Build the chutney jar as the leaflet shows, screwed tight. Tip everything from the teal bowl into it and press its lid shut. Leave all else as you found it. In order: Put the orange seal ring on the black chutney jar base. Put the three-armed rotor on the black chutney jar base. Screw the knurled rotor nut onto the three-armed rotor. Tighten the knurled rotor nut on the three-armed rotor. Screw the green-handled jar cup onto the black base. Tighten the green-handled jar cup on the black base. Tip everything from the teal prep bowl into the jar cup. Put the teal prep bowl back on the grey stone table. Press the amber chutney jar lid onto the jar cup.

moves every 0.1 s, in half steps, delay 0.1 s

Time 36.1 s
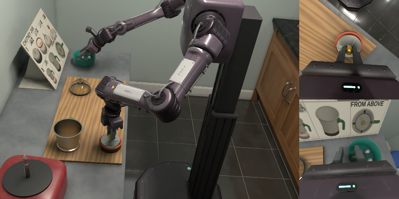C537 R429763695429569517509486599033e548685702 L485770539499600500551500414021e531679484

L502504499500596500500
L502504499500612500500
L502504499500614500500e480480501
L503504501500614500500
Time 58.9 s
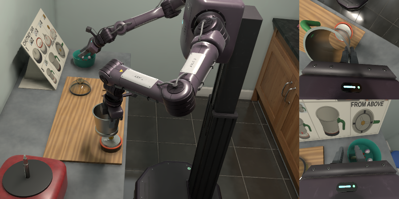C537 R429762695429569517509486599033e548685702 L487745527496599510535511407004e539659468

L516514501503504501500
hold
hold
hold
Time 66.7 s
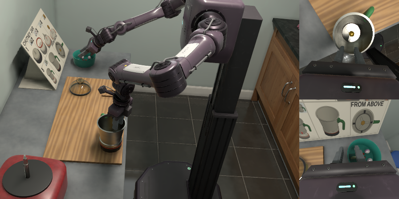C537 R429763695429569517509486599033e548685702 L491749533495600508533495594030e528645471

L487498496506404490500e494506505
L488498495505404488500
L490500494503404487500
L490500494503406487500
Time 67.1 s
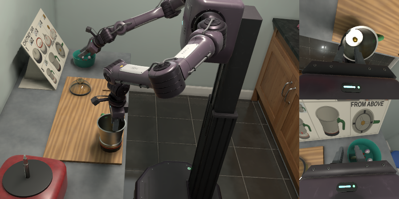C537 R429763695429569517509486599033e548685702 L487749532498600509461491592030e528647472

L488498495503406489500
L487498496501404488500e490506507
L488500495501404488500e490504507
L489500497501406488500
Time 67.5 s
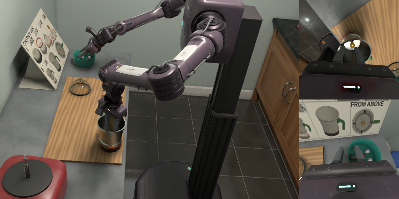C537 R429763695429569517509486599033e548685702 L484749531500600509410496542030e527649473

L488500495500404487500
L488498495498404487500
L488498495498406487500
L488498495498408487500
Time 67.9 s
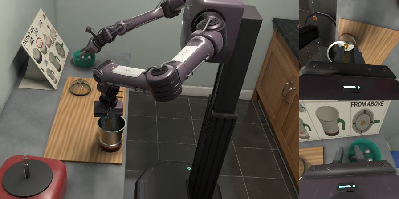C537 R429763695429569517509486599033e548685702 L481749530503599510404505471030e526651474

L489500497498410487500e488508511
L491506496497420490500e488508511
L494516496497434490500e489510510
L499532498499462494500
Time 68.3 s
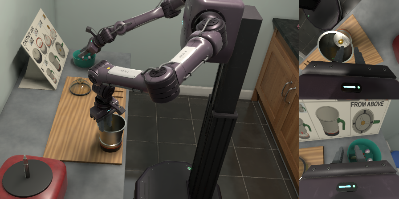C537 R429763695429569517509486599033e548685702 L479750529505599510441511420030e525653475

L499546498499486498500
L502544499
L502532499501500502470
L502516499
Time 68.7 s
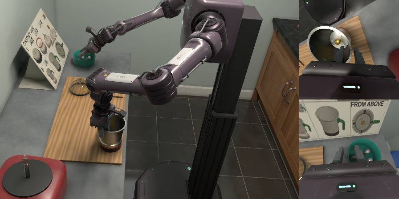C537 R429763695429569517509486599033e548685702 L478759529506599511451512414030e523657477

hold
hold
hold
hold
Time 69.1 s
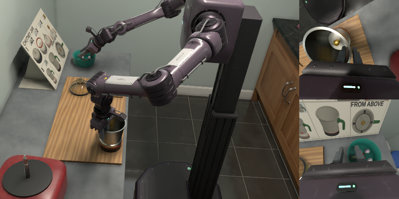C537 R429763695429569517509486599033e548685702 L478760529505599511451512414006e524658477

hold
L502500499498500501500
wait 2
L496504505498518501500
L488506511498538501500
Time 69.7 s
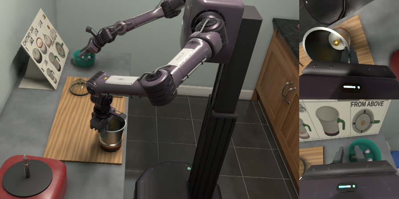C537 R429763695429569517509486599033e548685702 L478760529506599511450513415004e523658478

L482508518498560501500
L480508526496576502500
L483506533497582504500
L487508536497584504500e452492551
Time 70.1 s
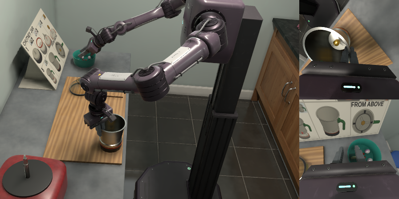C537 R429763694429569517509486599033e548685702 L473760533511599507415513448004e514657486

L494508537499584503500e455490552
L500508538499584503500
L506508538500584504500
L510508537500584504500
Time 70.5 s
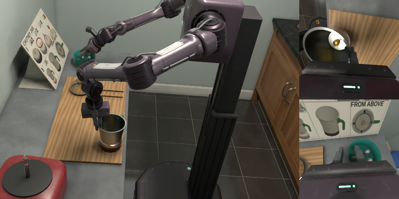C537 R429763695429569517509486599033e548685702 L472761541513599499401513510004e506655496

L518508536502584504500
L522508534502584504500e481490532
L528510528502584504500e484486526
L531510525504584503500
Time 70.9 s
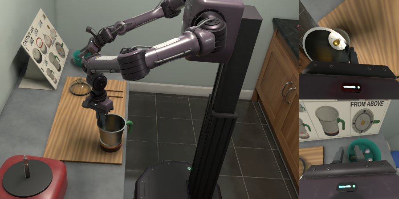C537 R429763695429569517509486599033e548685702 L475761549510599491427513567004e501651503

L535510520504584503500
L537510515503584501500
L540510509503584501500
L541510501504586500500e497480499
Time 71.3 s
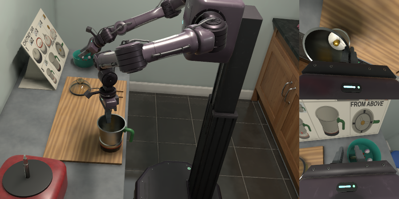C537 R429763695429569516509486599033e548685701 L482761553503599487481514597004e500648505

L540510495504586498500e500484496
L540510491504584498500e510502477
L536510484504584498500e518508461
L536512479503586496500e525512451
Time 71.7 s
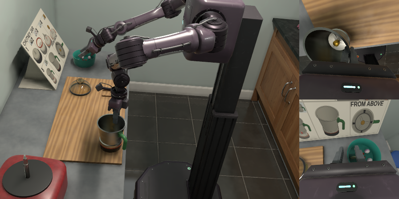C537 R429763695429569516509486599033e548686702 L490761552494599488543514589004e501646501

L531512473503586496500e534518444
L526512468502584495500e540518439
L521512467500584496500e542514442
L517512462500584496500e549510441
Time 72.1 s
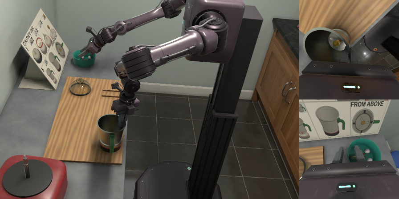C537 R429763695429569516509486599033e548685701 L496761546488599494588514545004e510648488

L509512461500586496500e552508444
L504512460498584496500e549506455
L499512467498572496500e537504467
L499512471497558495526e520500485
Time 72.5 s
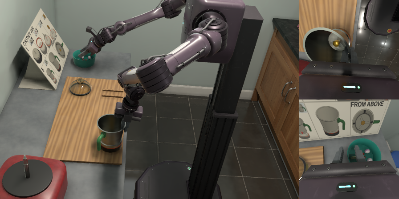C537 R429763695429569517509486599033e548686701 L497761539486599502598514486004e521648477

L503510480497532495500
L505506488
L505506493
hold
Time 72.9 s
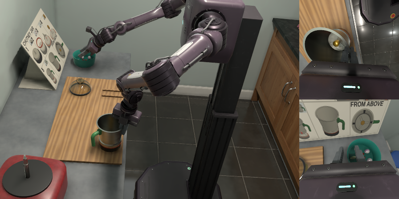C537 R429763695429569517509486599033e548686702 L496761537488599505594513467006e523647475

hold
hold
hold
hold
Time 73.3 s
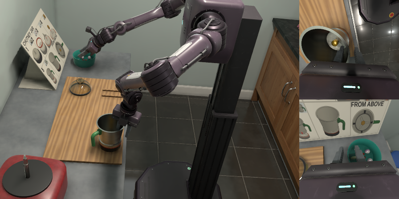C537 R429763695429569517509486599033e548685702 L497762536489599504594511467031e522648475

hold
R502520499 L502470499
R501540497 L502436499
R504548498 L502414499
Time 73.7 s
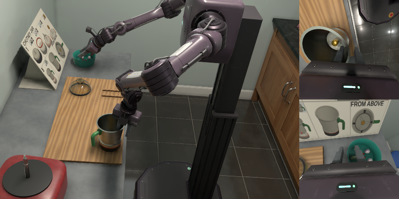C537 R429766695429569516509486599033e547687700 L497757536489599504594512467031e524645474

R504546498 L504402498
R504538498 L502396499
R502524499500500500466 L501398493499494503508
R502512499 L506414468499472507500
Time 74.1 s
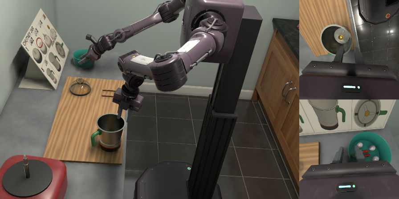C537 R429775694429569517509486599033e545690695 L497736536488599504594512467031e531636469

R503504501 L510436441502446513519
L512464418506424520500
L512488401507412523518
L514498396509408527500
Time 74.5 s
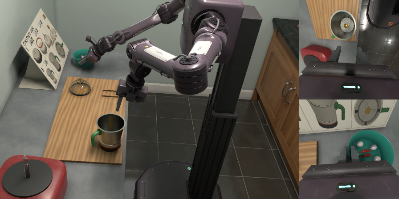C537 R429777695429569516509486599007e544691695 L498724522476597499596524512057e554638460

L515498398513408529511
L515496398516410530500e652528507
L515496398516412532511e647530523
L514496401518414536500e639526539
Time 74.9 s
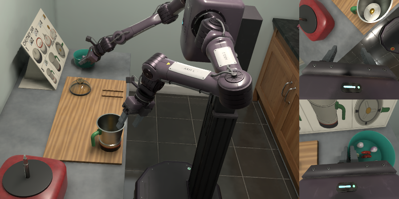C537 R429777694429569516509486599007e544691695 L501724499461591487559536572079e588644462

L518498399522414538512e629520555
L517496397523416540500e612522561
R502498499 L517496397524418542509
L514496405524424542500e557490536
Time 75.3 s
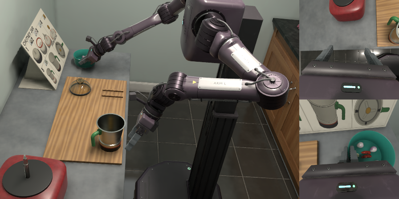C537 R429776695429569516509486599006e544691695 L504723477449581471492529595102e613648474

L516496413523432540506e523460515
L513496428517446534500e504456500
L508496446514462527500e499464494
L506498472508480516500e497480495
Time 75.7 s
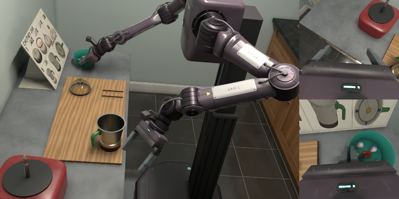C537 R429777694429569516509486599006e544691695 L506723459445572458444505583110e616640476

Le498494496
hold
hold
hold
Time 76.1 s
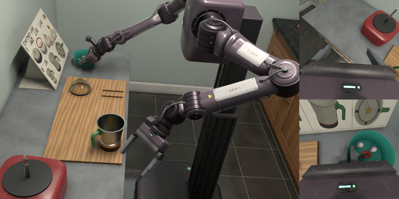C537 R429777694429569516509486599006e544691695 L507722457444571457439500579110e616639476

L502498499
R501498502
R502498504
L503500501
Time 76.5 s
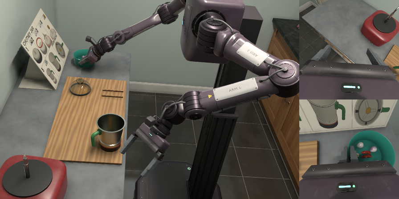C537 R429777695429569516509486599006e544691695 L507722457444571457439500579110e616639476

hold
hold
R503466501 L503498501500498500500
R503432501
R501406502 L503498501
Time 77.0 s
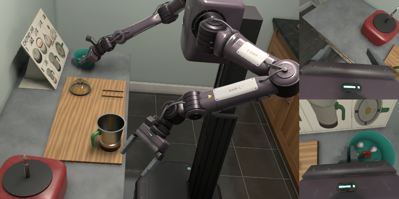C537 R429772695429569516509486599006e546688699 L507722457445571457439500579110e616639476

R502394499
R502388499
R502390499e514464531
R506392490501496502500
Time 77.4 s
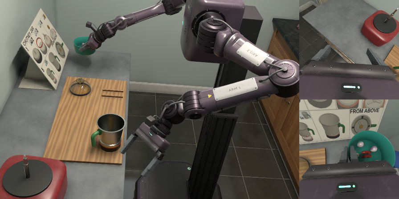C537 R429750695429569516509486599006e550679707 L507722457445571457439500579110e616639476

R516402474500492500500
R535434446500482500500
R551466420501472502500
R560488406501468502500
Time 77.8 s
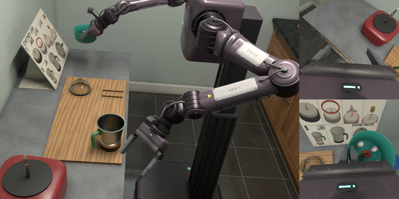C537 R434733686428569509499486599006e555671713 L507722457445571457439500579110e616639476

R561494404500468500500
R561498404500468500500
R561498404500468500500
R561498404500466500500
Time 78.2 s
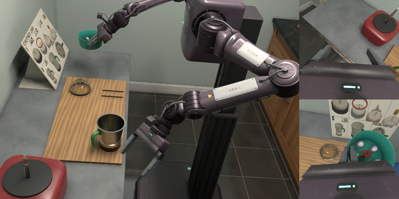C537 R447732665428569492476486596006e559666716 L507722457445571457439500579110e616639476

R563498405500466500500
R564498406500468500500
R563498405500468500500
R563498405500468500500
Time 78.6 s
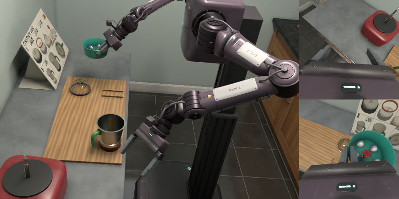C537 R460732644432569474453486587006e560666716 L507722457445571457439500579110e616639476

R564498406501468502500
R564498406501468502500
R564498406500468500500
R565496408500468500500
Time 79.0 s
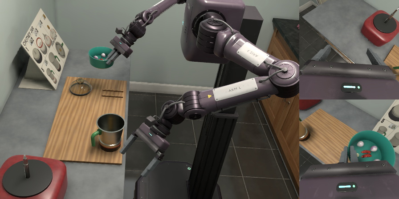C537 R474732622440569458433486573006e560672713 L507722457445571457439500579110e616639476

R565498408500468500500
R565498408500468500500
R565498408500468500500e492550463
R566498410500468500500
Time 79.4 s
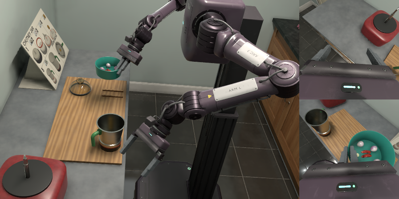C537 R488732602453569445417486554006e558682707 L507722457445571457439500579110e616639476

R568498409498468501500
R566498410499468503500
R566498410501468502500
R566496410500468500500
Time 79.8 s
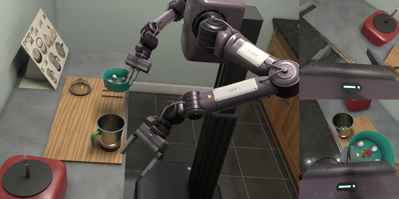C537 R502733581467568435407486533006e554692697 L507722457445571457439500579110e616639476

R567496412500468500500
R567498412500466500500
R568498413500468500500
R565498417498470501500e474532423
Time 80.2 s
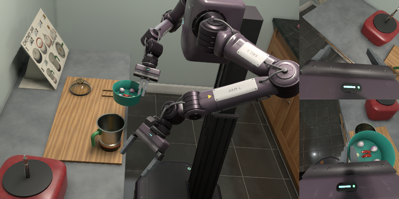C537 R516732560485569429401487508006e546701681 L507722457445571457439500579110e616639476

R559502422498472501500e480528427
R544512446500478500500
R526518468501488502500
R512514489499494503500 L502498504
